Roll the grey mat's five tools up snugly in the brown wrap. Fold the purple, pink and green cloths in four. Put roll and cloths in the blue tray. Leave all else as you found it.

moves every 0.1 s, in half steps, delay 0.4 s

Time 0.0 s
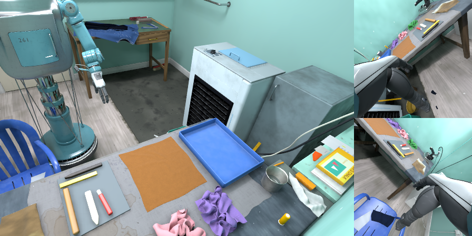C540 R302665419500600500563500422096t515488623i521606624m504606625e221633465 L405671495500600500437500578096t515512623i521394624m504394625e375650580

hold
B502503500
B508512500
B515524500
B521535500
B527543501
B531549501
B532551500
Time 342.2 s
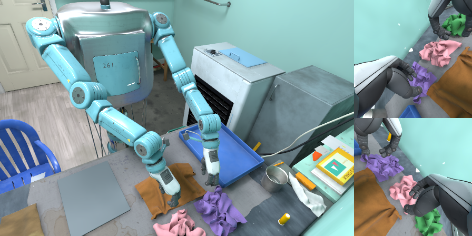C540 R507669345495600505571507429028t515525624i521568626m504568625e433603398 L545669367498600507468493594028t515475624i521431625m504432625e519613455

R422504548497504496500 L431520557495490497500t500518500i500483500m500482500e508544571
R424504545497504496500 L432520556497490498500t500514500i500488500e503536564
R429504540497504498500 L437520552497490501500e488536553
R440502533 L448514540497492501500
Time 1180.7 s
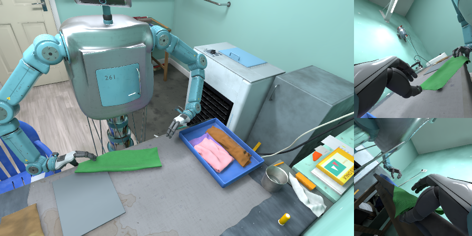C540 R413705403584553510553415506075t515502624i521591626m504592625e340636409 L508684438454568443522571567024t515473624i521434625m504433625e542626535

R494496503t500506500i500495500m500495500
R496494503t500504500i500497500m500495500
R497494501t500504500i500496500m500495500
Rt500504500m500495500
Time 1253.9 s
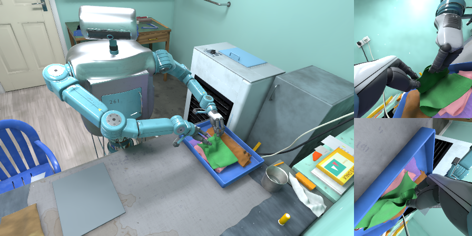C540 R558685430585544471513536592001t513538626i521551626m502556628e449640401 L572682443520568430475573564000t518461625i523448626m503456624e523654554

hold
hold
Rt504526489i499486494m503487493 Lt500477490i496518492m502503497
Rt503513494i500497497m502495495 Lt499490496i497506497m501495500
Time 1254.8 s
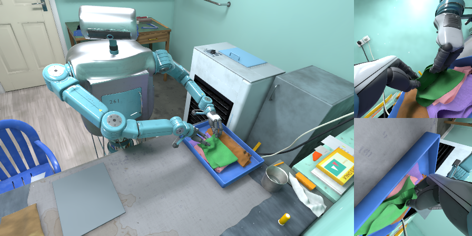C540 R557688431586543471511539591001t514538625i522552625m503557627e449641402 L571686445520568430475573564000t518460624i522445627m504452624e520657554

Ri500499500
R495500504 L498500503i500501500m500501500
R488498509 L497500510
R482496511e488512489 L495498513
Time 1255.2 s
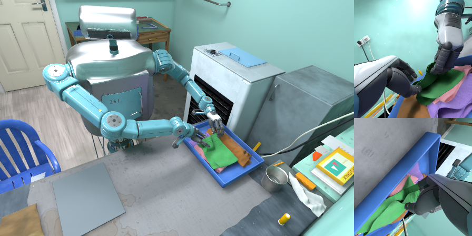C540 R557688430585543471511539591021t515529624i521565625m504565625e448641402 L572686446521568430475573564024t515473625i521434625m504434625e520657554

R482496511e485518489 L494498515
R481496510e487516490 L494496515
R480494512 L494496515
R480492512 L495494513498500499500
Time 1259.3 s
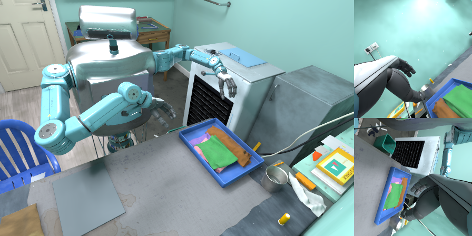C540 R505641415568566468530514594060t515509625i521584625m504584625e414625367 L577636466516574435475567570060t515491624i521416625m504416625e519626569

hold
hold
hold
hold
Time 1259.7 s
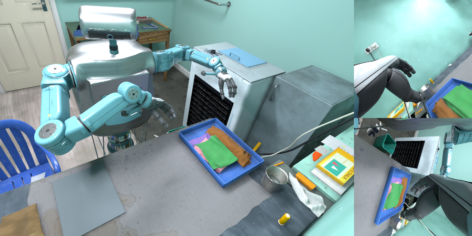C540 R505641415568566468530514594060t515509625i521584625m504584625e413625367 L577636466516574435475567570060t515491624i521416625m504416625e519626569

hold
hold
hold
hold
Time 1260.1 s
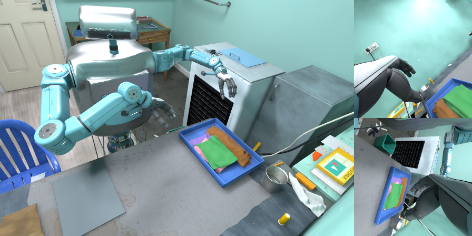C540 R505641415568566468530514594060t515509625i521584625m504584625e413625367 L577636466516574435475567570060t515491624i521416625m504416625e519626569

done
